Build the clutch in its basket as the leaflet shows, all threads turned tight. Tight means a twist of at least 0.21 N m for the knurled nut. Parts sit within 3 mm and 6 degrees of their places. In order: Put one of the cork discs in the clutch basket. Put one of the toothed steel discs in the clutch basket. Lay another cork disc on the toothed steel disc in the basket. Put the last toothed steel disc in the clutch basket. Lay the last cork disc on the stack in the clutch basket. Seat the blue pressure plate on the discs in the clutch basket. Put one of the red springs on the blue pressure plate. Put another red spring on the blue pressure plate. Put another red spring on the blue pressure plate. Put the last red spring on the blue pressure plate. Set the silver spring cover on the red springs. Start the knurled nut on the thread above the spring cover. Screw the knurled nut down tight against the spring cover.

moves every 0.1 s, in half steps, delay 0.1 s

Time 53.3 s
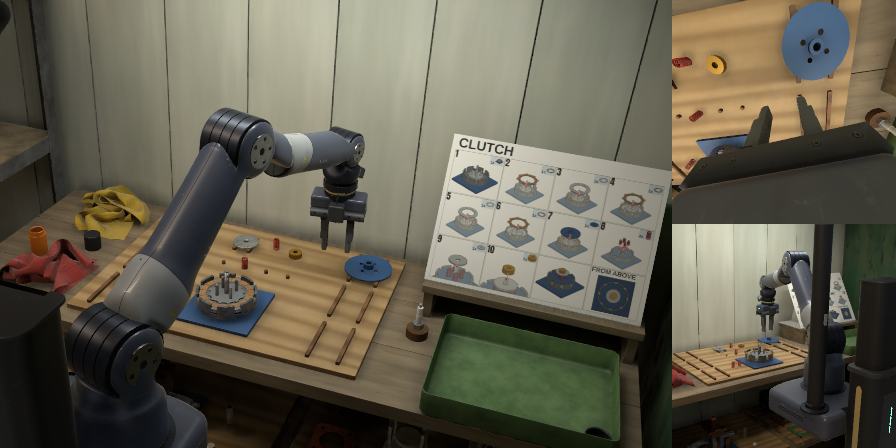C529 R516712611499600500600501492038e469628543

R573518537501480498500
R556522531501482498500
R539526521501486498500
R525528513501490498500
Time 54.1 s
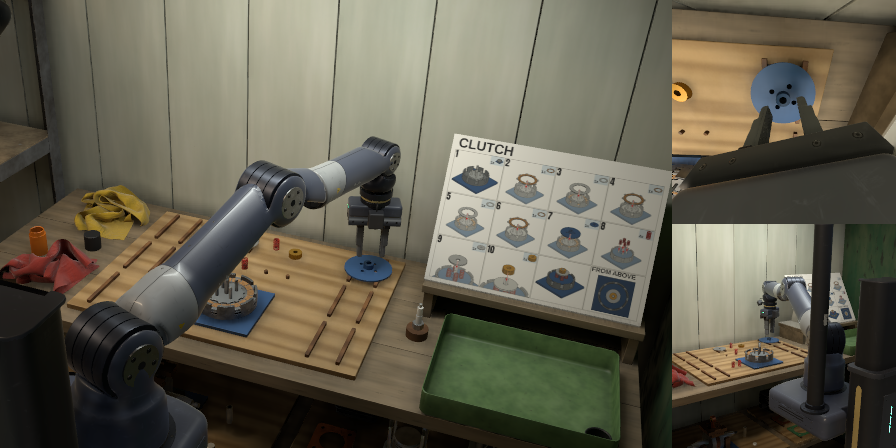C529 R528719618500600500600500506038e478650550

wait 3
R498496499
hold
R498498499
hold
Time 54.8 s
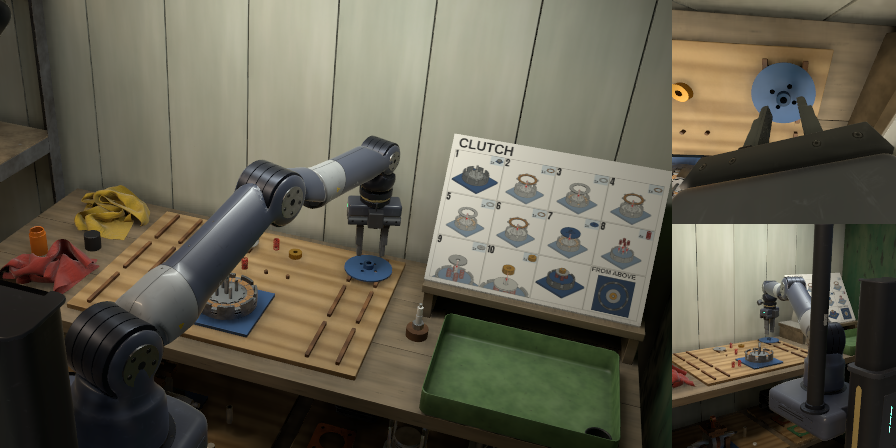C529 R528719618500600500600500506038e478650550

hold
R498512499
R498526499
R498532499
R498528499
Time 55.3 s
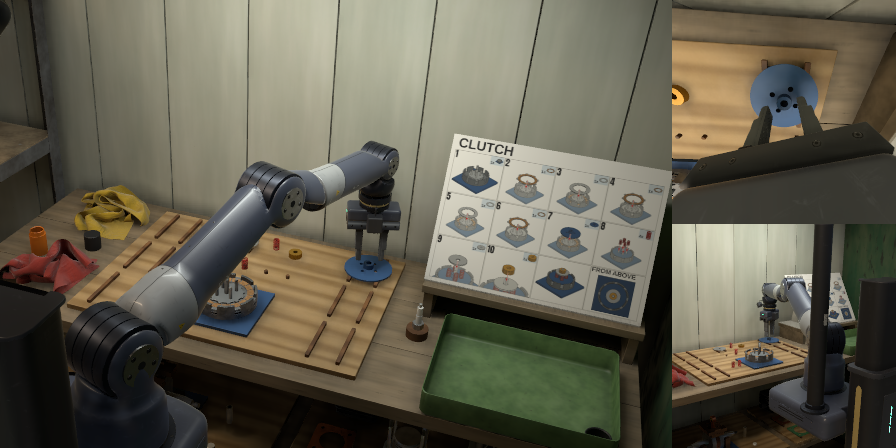C529 R528723618500600500600500506038e478651551

R498522499
R498514499
hold
hold
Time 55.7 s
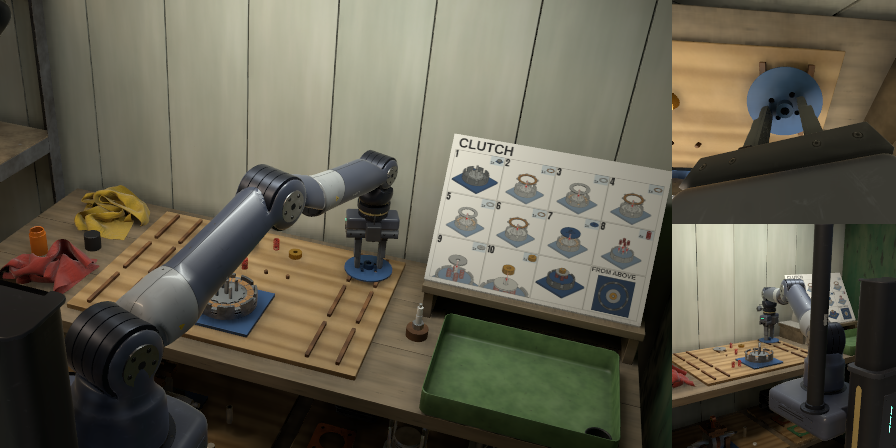C529 R528727618500600500600500506038e478652551

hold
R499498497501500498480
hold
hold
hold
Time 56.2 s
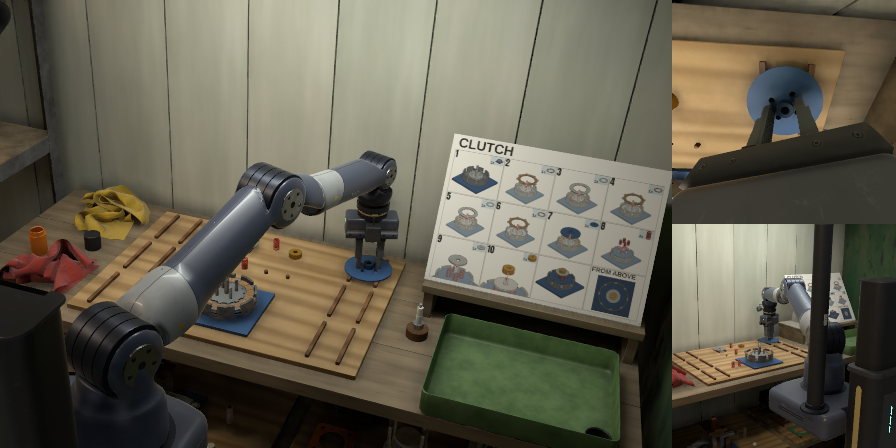C529 R528727618501600500600499506023e478651551

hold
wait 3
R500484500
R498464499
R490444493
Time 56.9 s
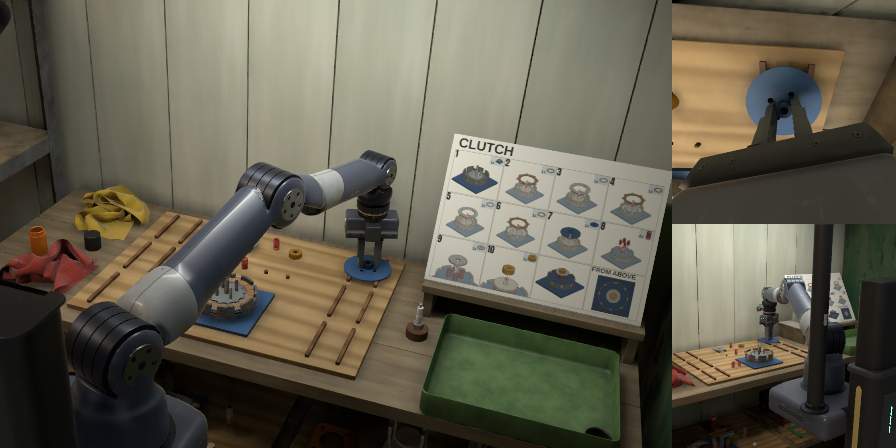C529 R528725618501600500600499506022e478650551

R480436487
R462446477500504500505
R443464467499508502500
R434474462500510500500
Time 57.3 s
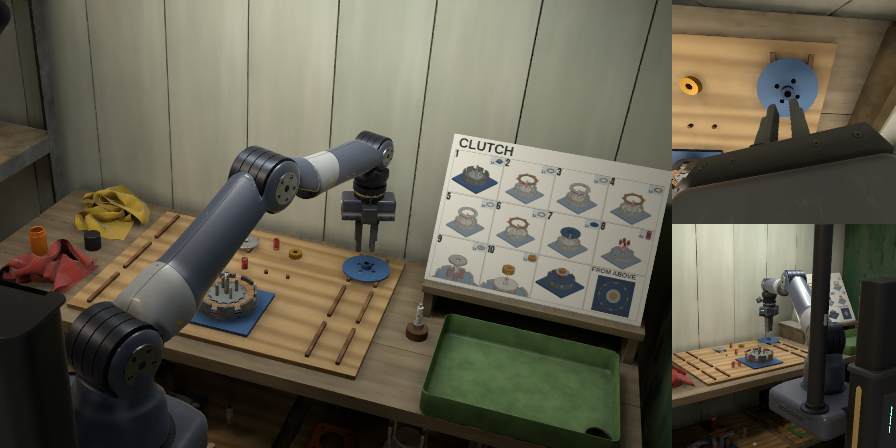C529 R520713613500600500600500503018e472635546

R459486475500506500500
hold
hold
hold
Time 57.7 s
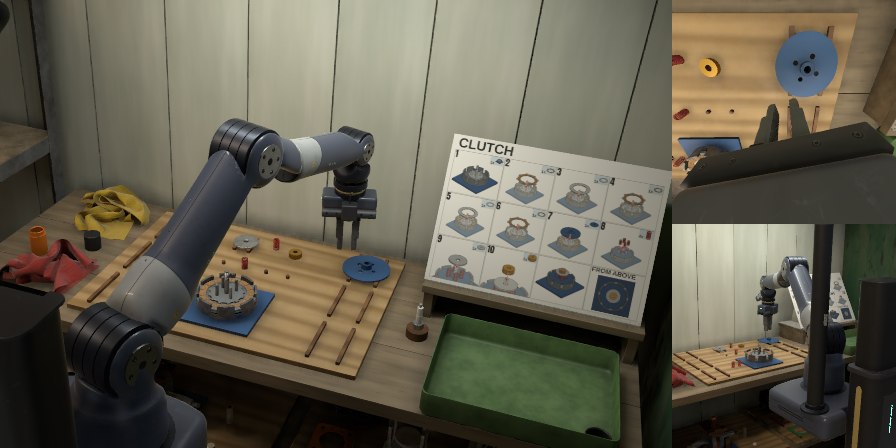C529 R515711611501600500600499500018e469629543

hold
R510506503500498500520
R523514512
R540526522500496500500
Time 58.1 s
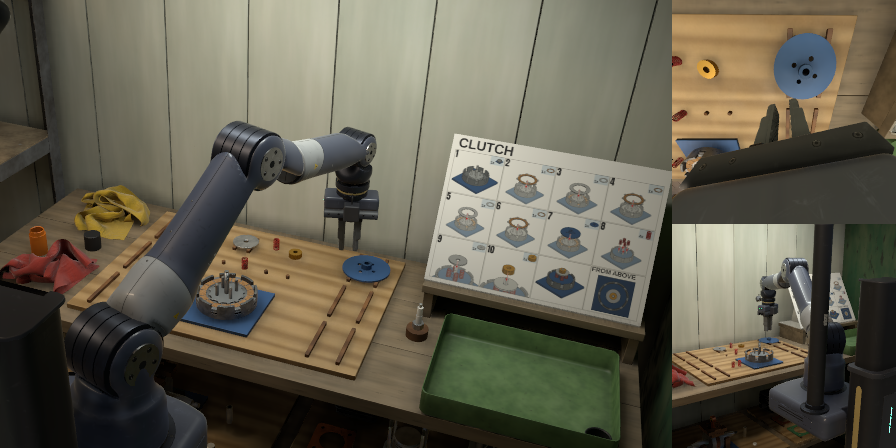C529 R518713613500600500600500501031e471632545

R551532528500492500500
R545530522
R531520515502496501500
R515508506
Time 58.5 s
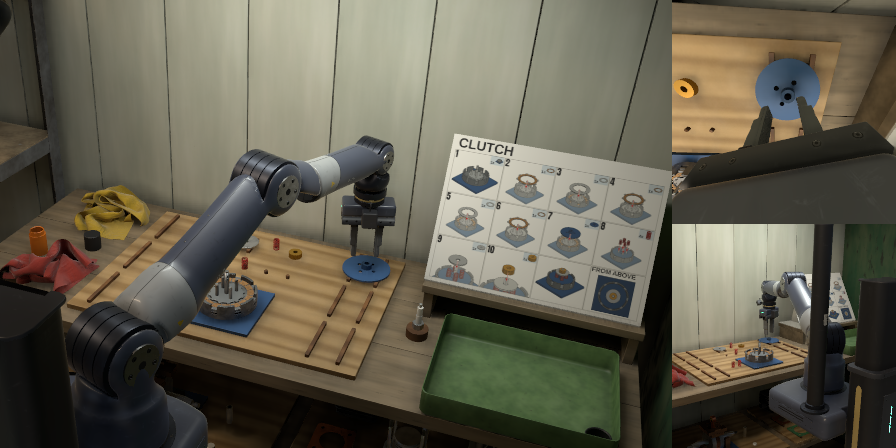C529 R526719617500600500600500505038e477647550

hold
hold
hold
hold
R498510499
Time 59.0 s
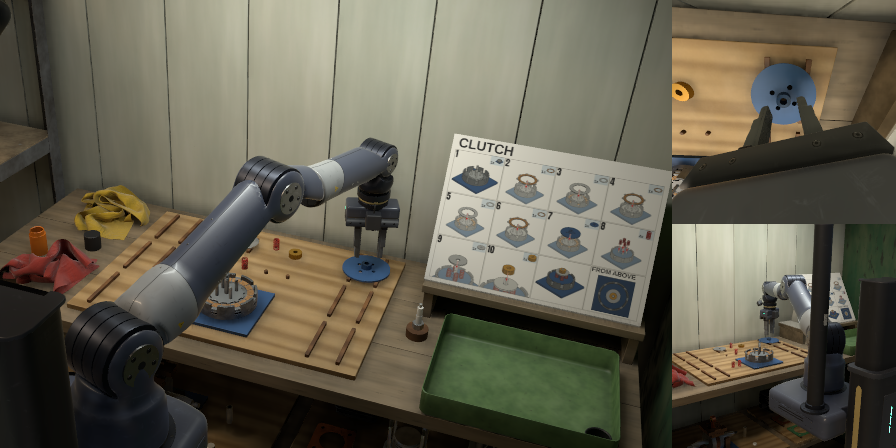C529 R527719617500600500600500506038e478648550

R497522501498498499500
R497528501
R498524499
R499518497
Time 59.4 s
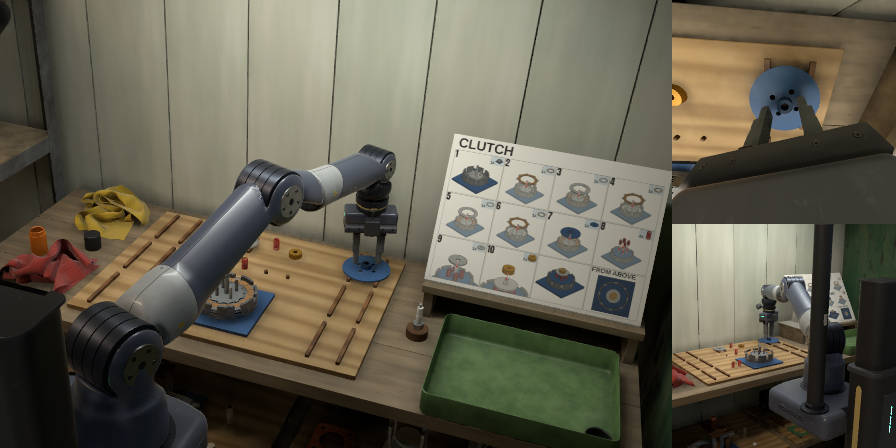C529 R527725618500600499600500506038e478650551

R499512497
hold
hold
R499498497501500498480
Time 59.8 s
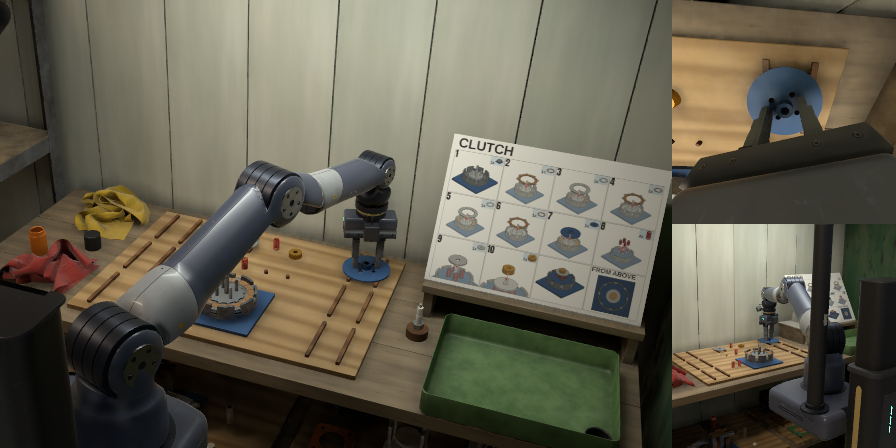C529 R527727618500600499600500506038e478650551

hold
R498498499
hold
hold
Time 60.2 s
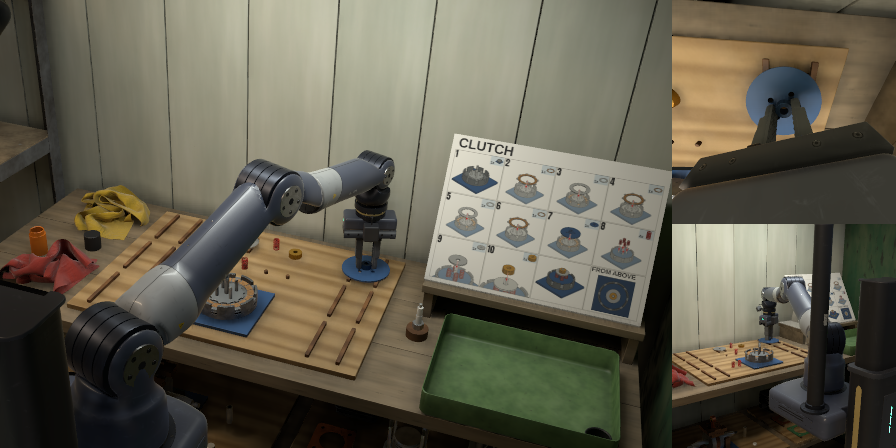C529 R526727618501600500600499507022e477650551

hold
hold
hold
R499478497
R497458496
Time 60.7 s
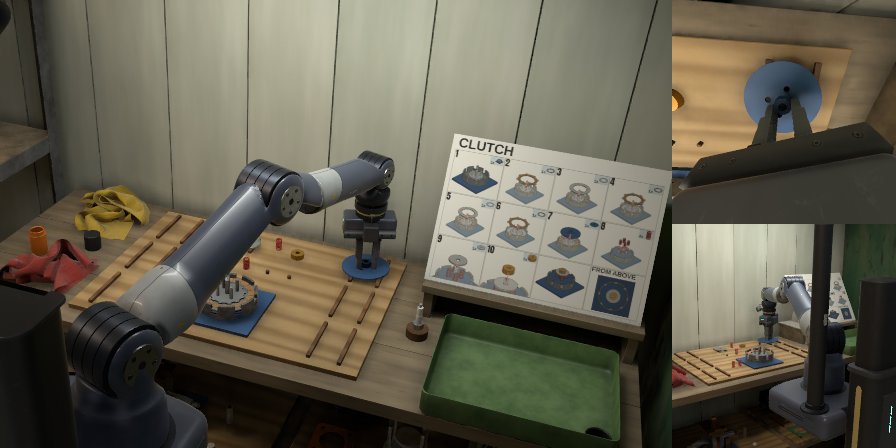C529 R526726617501600500600499506022e477649551

R488440493
R474436486500502500500
R450446471500506500500
R431462460499512502500
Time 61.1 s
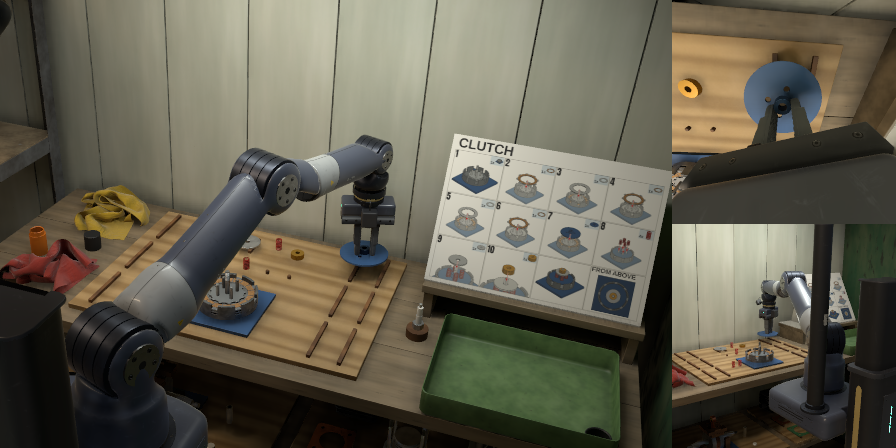C529 R521714614501600500600499504022e473637546

R414472453499514502500
R406474447500512500500
R405474444500512500500
R403474445499514502500
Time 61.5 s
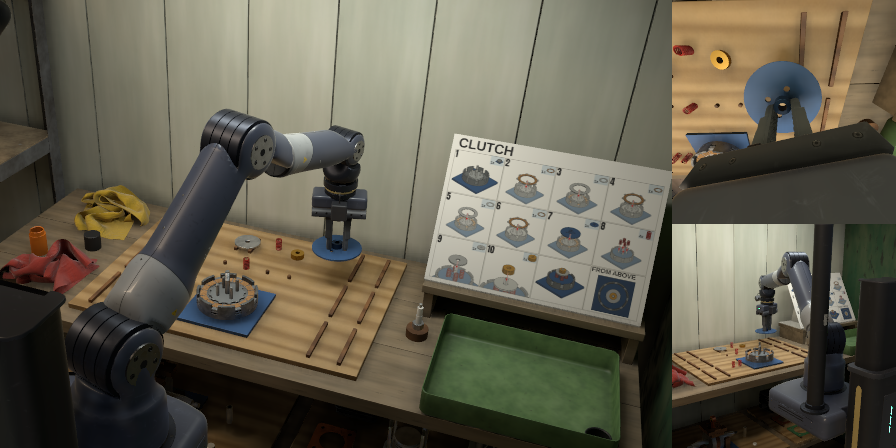C529 R504709605501600500600499496022e461617536

R403476445499514502500
R403476445500512500500
R404478446500512500500
R403480445499514502500
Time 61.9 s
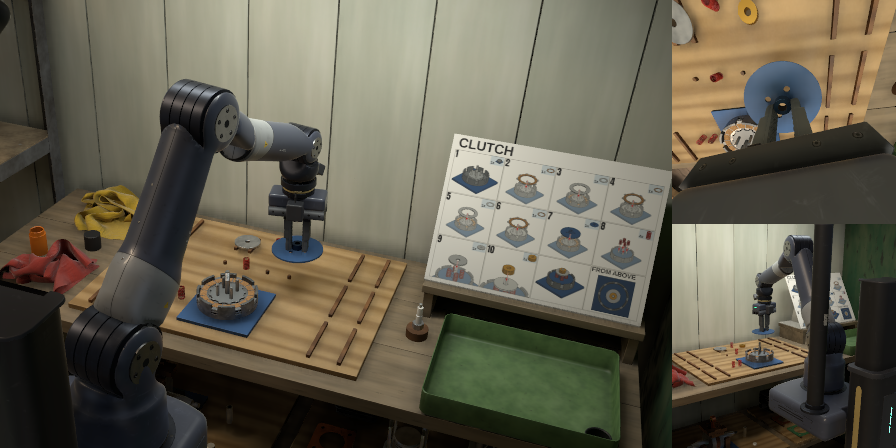C529 R483704593501600500599499486022e448604524

R405486444499514502500
R404492446500512500500
R417498452500510500500
R431502460499510502500
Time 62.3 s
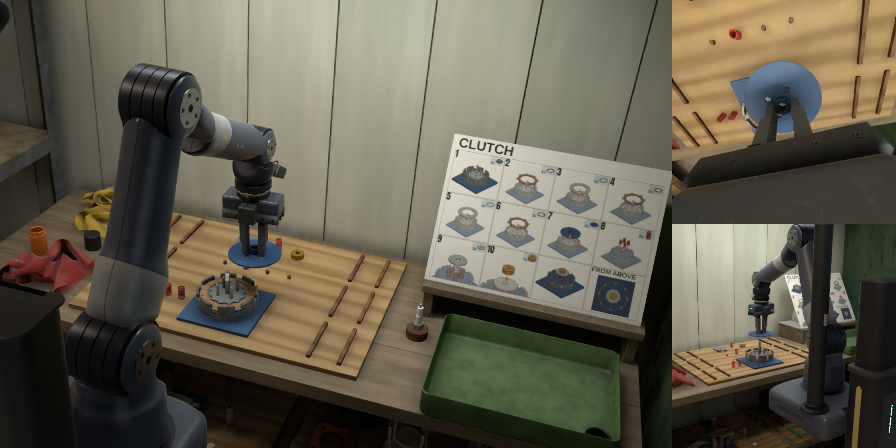C529 R463702581502600500597498476022e438597513

R459512475
R482520488
R495514497
hold
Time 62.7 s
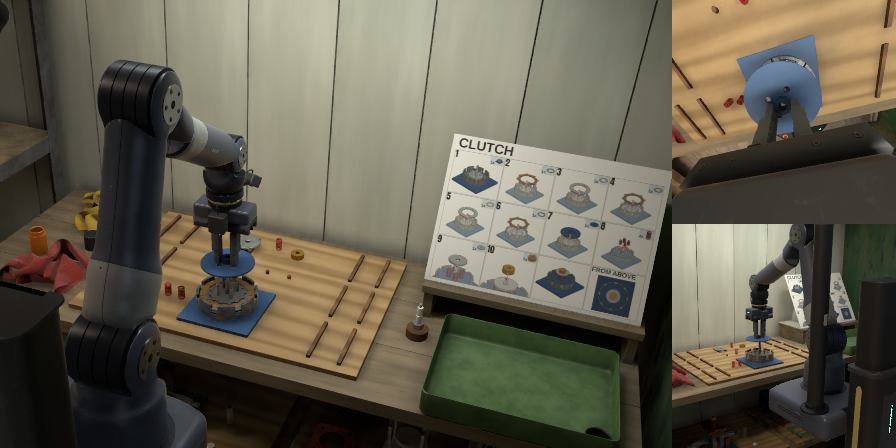C529 R455705576501600499596499473022e436596511

hold
hold
R501500498
hold
hold
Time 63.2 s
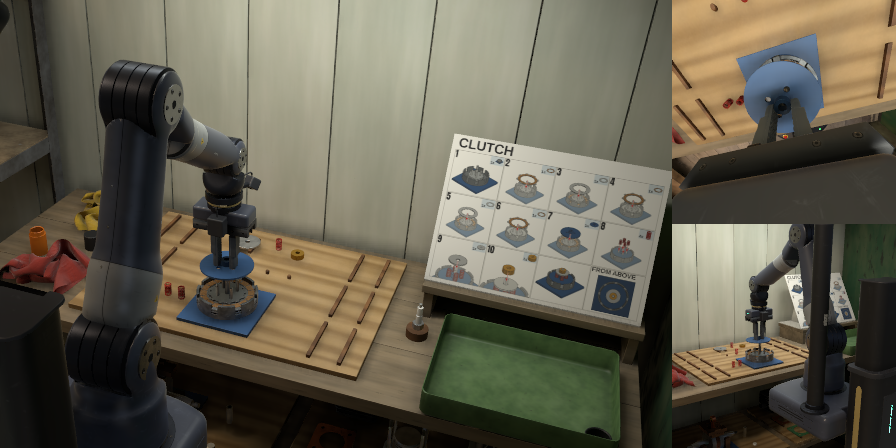C529 R455705576501600499596499473022e436596511

hold
hold
hold
R503500499
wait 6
R499498497502512501500
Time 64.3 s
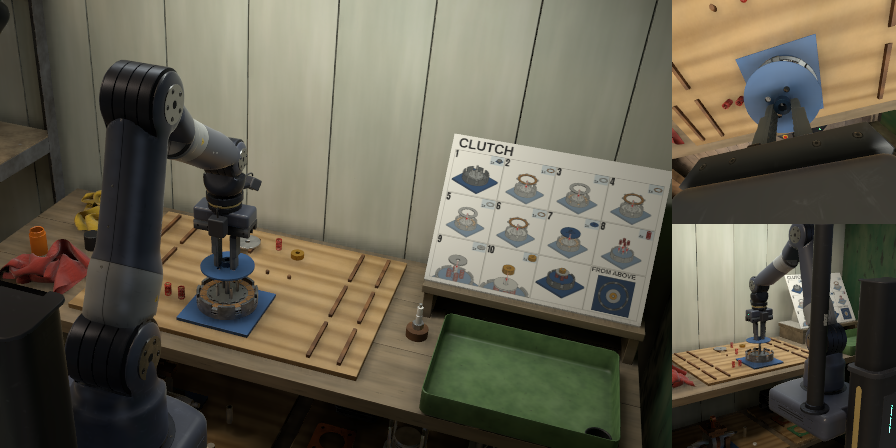C529 R455705577501600499596499473022e436596512

R500500496504524502500
R499502493504528502500
R499502493502528501500
R499502493502524501500
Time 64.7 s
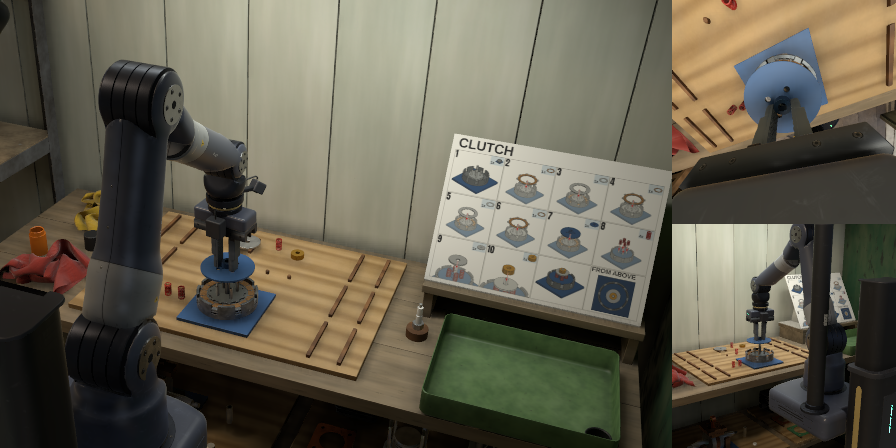C529 R455706576500600501589500455022e436596510

R498506495503514499500
R500512496503508499500
R501520498500502500500
R501528498
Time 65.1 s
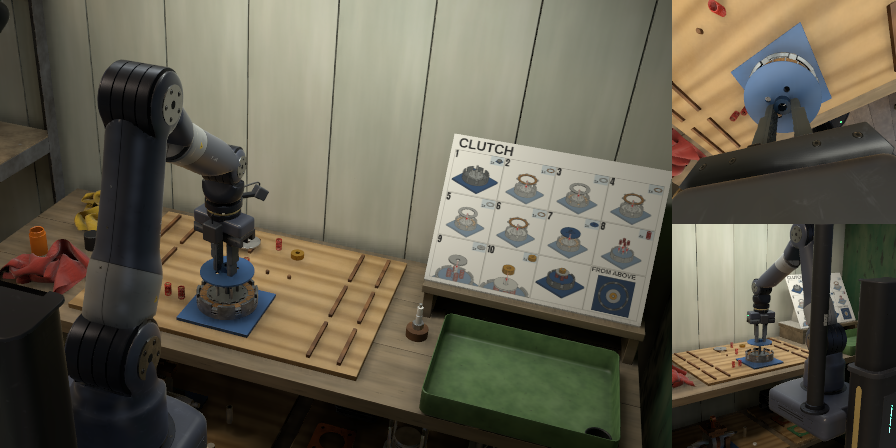C529 R455709575500600502586501448022e436596511

R500534500
R498536499
R499534497
R501530498
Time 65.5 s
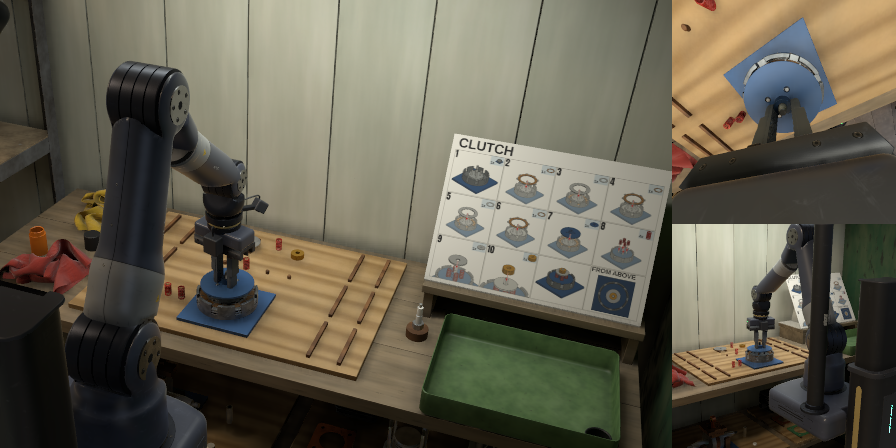C529 R455714575500600502586501449022e437598515

R501538498
R501540498
R501500503500500500500
hold
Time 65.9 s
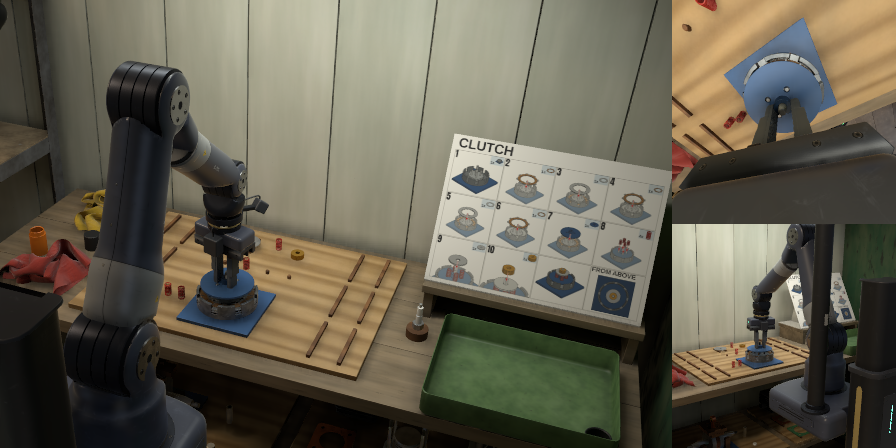C529 R455714575500600501586501449022e437598515

hold
hold
hold
R502492501
R502482501
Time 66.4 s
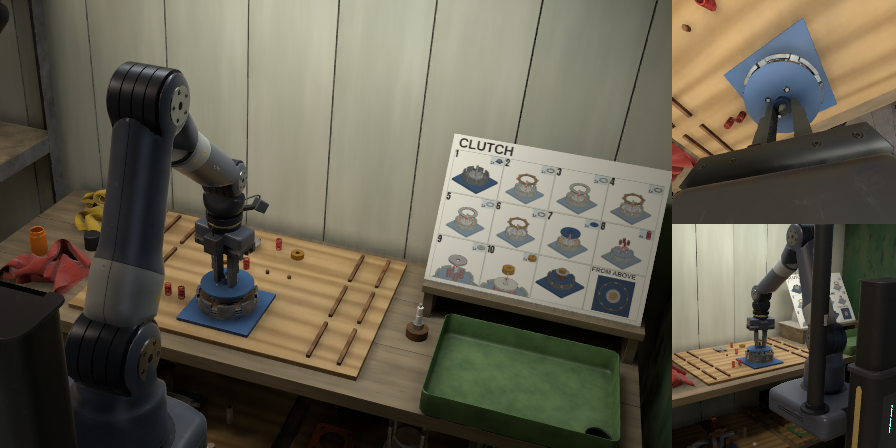C529 R455714575500600501586501449022e437598515

R502470501
R500464500
R500466500
R500472500
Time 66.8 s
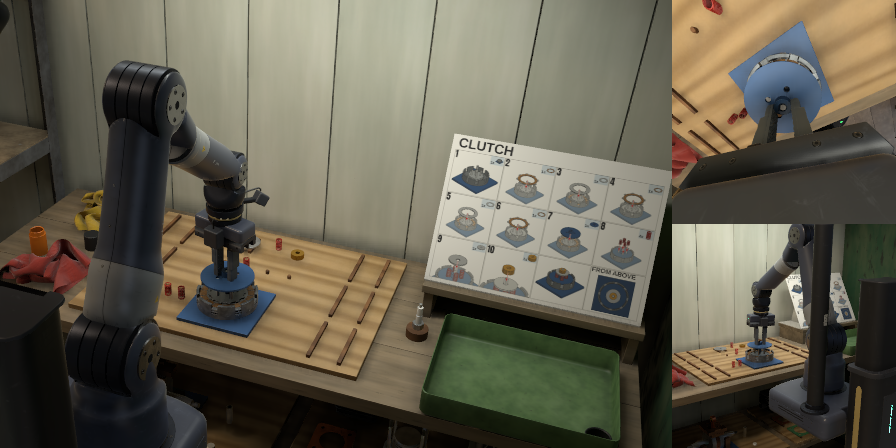C529 R455708575500600502586501449022e436596511

R500484500
hold
hold
hold
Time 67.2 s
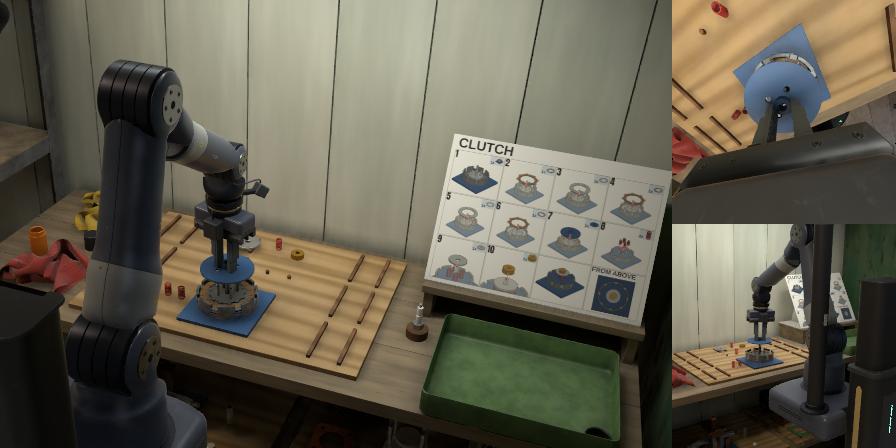C529 R455706575500600502586501449022e436596510

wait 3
R502504496
R502510496
R499516497
R499524497
R501530498
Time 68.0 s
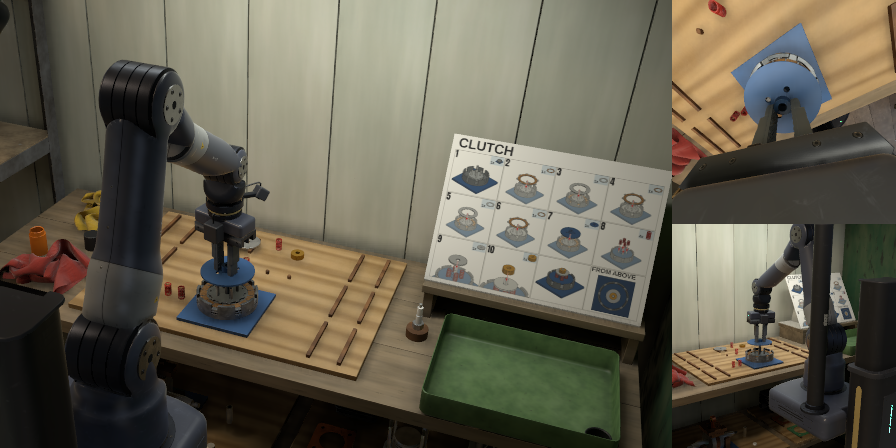C529 R455709575500600502586501449022e436597512

R501532498
R500532500
R499532497
R501532498
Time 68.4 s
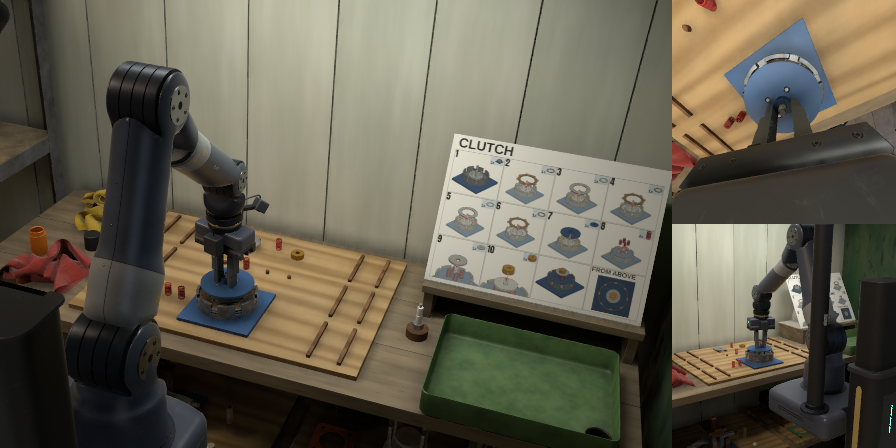C529 R455714575500600502586501449022e437598515

R501540498
hold
hold
R499532497
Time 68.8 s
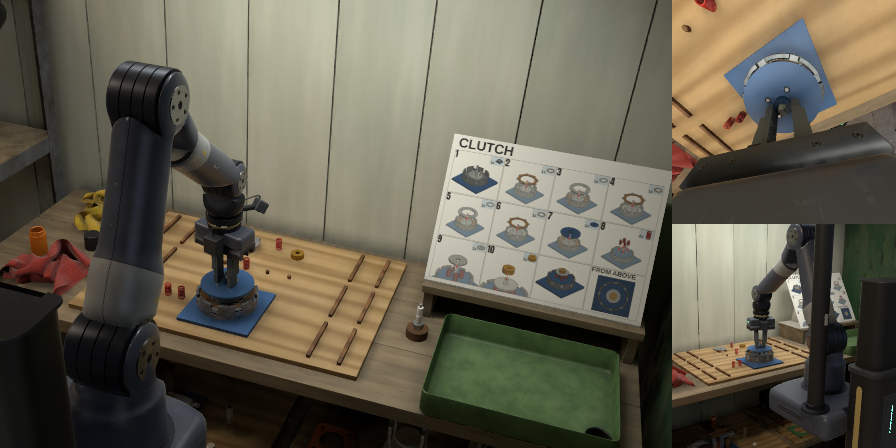C529 R455714575500600502586501448022e438598516

R499520497
R501506498
R501492498
R501482498
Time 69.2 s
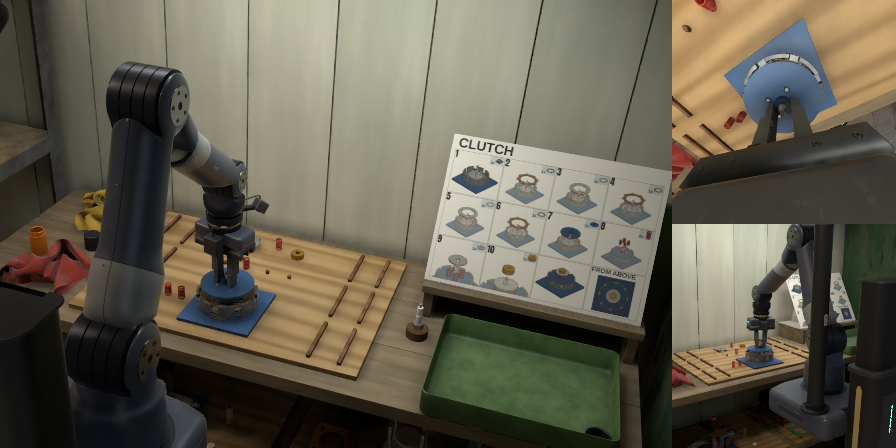C529 R455714575500600502586501449022e437598514

R501476498
R499482497
hold
R500498500
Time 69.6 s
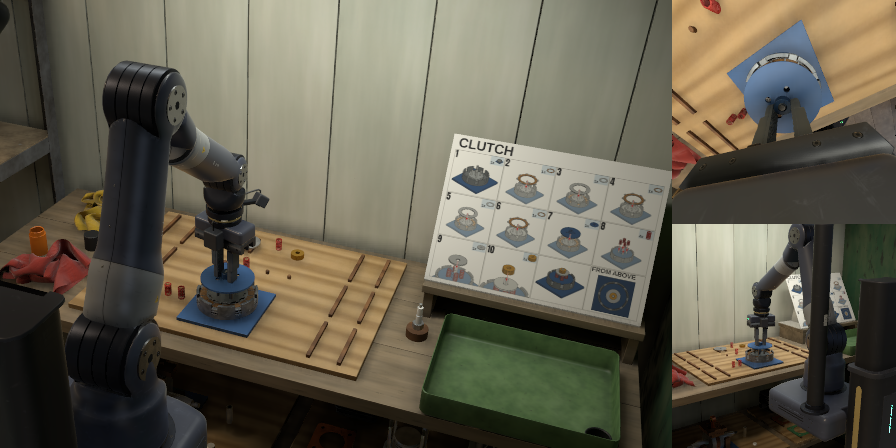C529 R455711575500600502586501449022e437597512

hold
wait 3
R501500498500490500500
R503502499500478500500
R503504499500470500500
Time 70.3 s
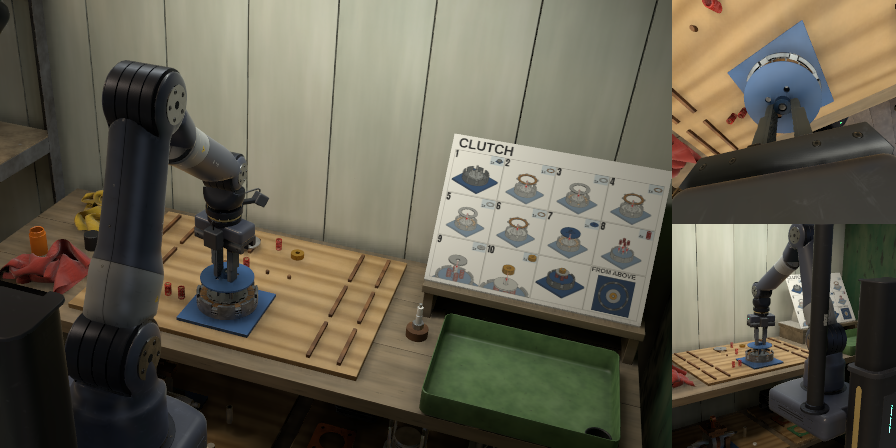C529 R455711575500600502588501453022e437597513

R503504499500466500500
R501506498500464500500
R501506498500468500500
R501504498500478500500
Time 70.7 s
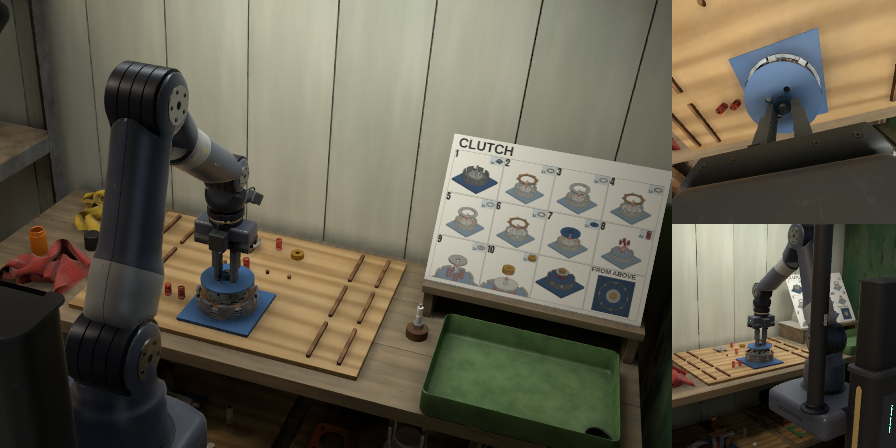C529 R455712575499600502597501477022e437597514

R501504498500490500510
R501504498500496500500
hold
hold
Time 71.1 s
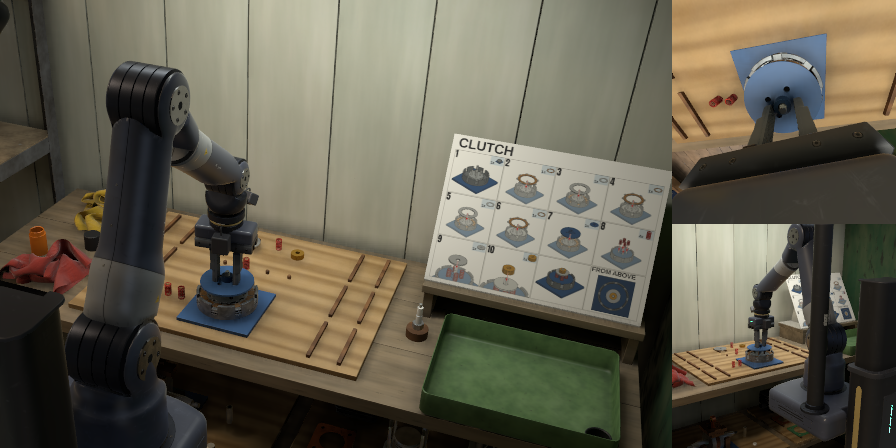C529 R456713575499600501599501485032e438598514

hold
R500498500500494500500
R501498503498484499500
R503498504498478499500
R503498504499474497500
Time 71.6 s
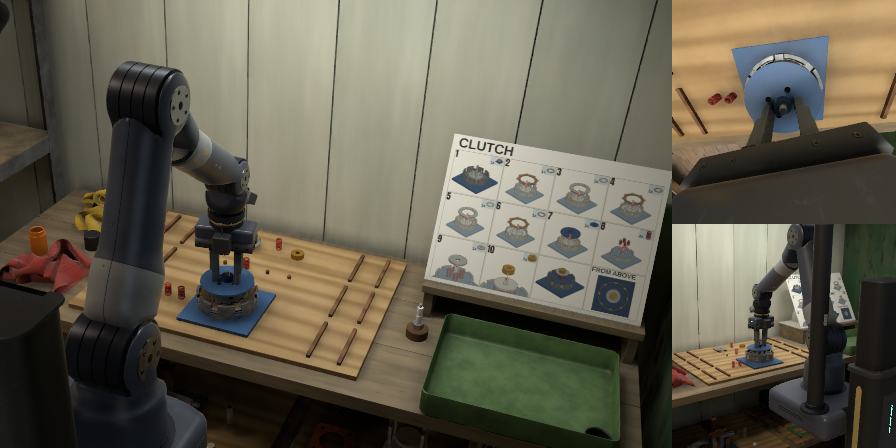C529 R456713575499600501600501492032e438598515

R501498503499476497500
R500500504498482499500
R501500503500490500500
hold
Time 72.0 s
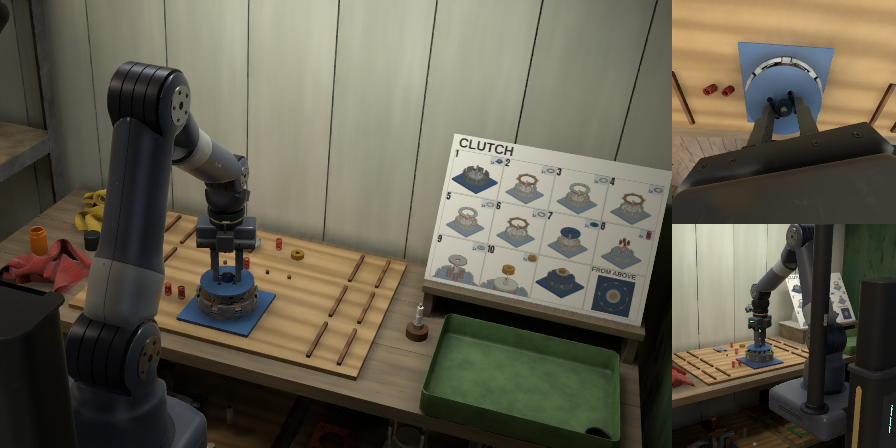C529 R456713576500600500600500508032e438598516

hold
hold
hold
R499498497500500500486
hold
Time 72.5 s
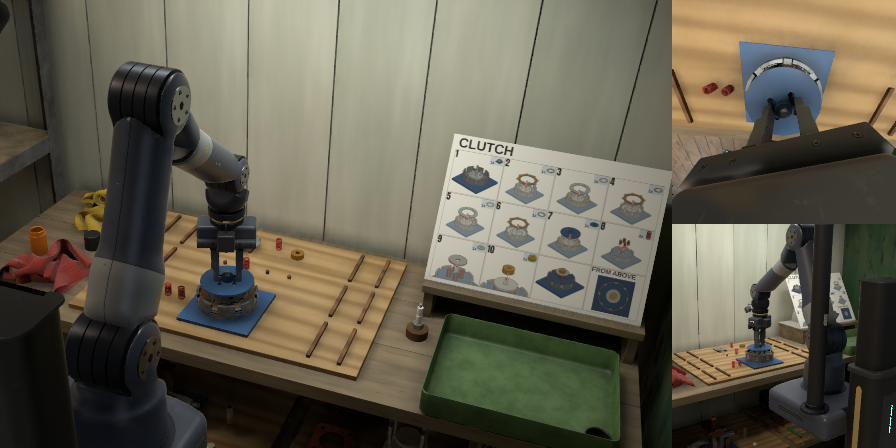C529 R456713576500600500600500508025e437598516

hold
R500500500
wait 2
R500500500500502500500
R500498500500506500500
R500496500500514500500
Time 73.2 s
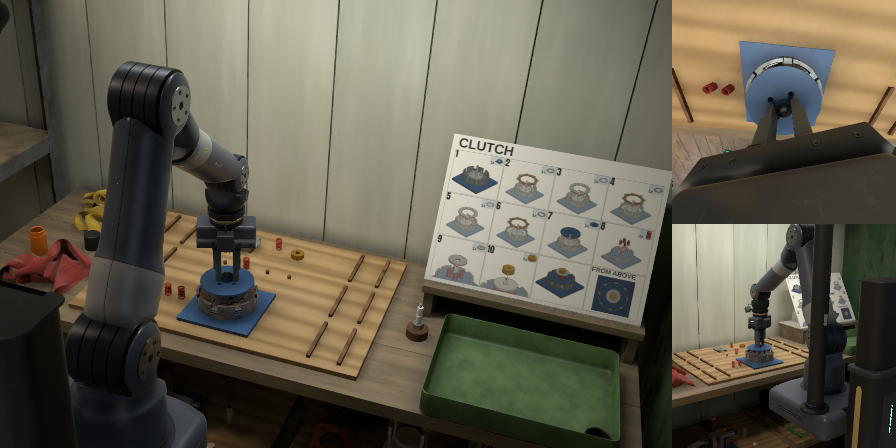C529 R456713576500600500600500507022e437598516

R500496500500524500500
R500496500502530501500
R501498498502532501500
R501498498502532501500
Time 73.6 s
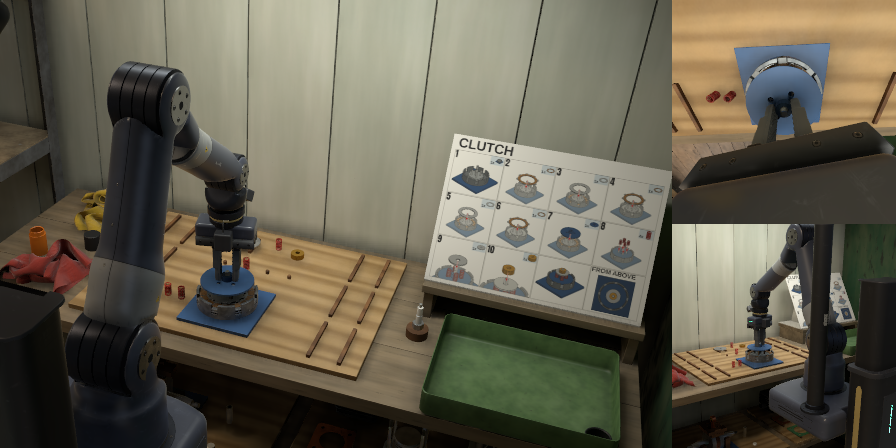C529 R456712576500600500599500489022e437598515

R500498500500528500500
R500498500500520500500
hold
hold
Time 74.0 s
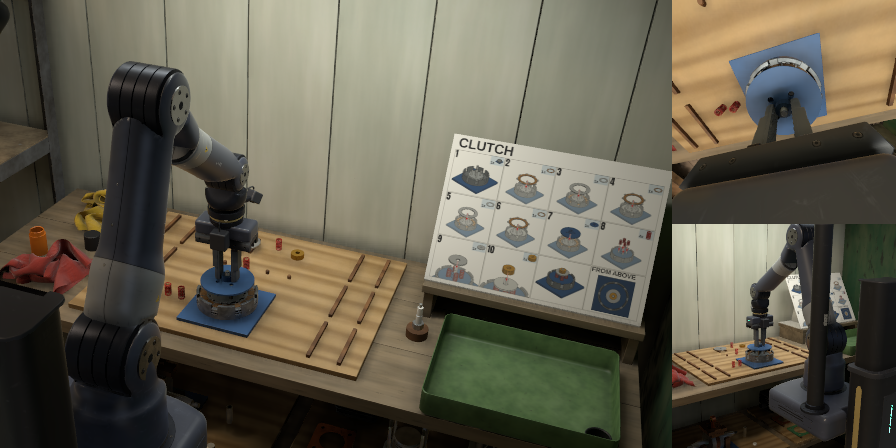C529 R456712576500600500596500472022e437598515

hold
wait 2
R499504497
R499510497
R499520497
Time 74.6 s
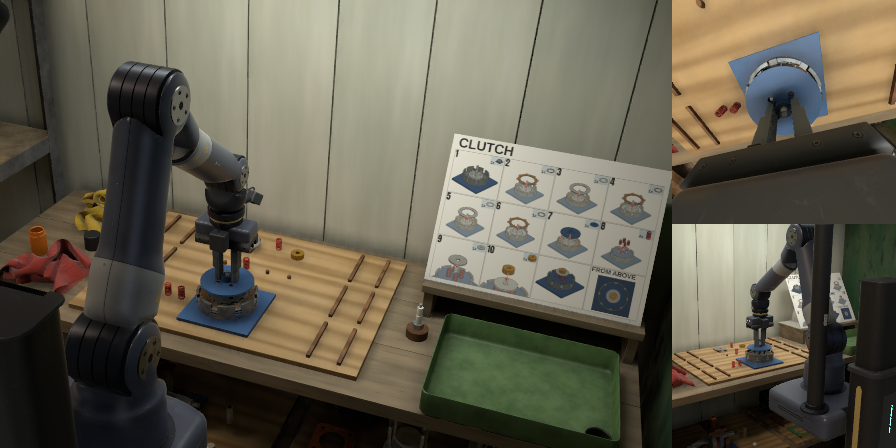C529 R456713576500600500596500472022e438598516

R501526498
R499526497
R501520498
R501510498
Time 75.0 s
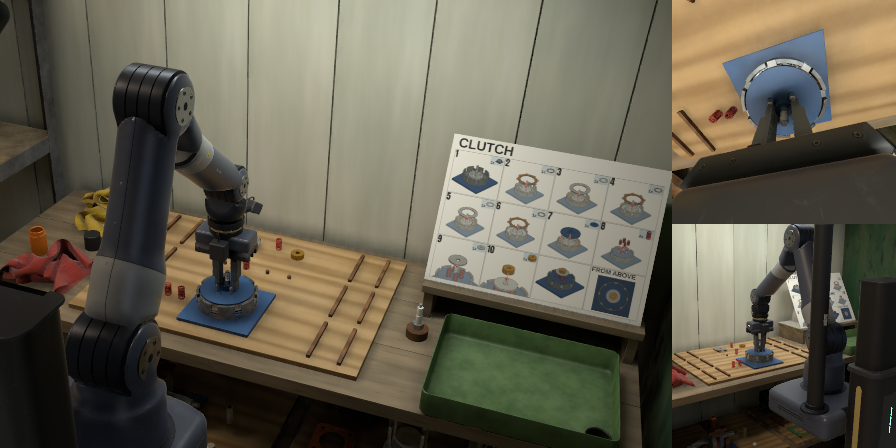C529 R456719576500600500596500472022e439600519

hold
hold
R499500497500500500510
R499500497500500500506
hold
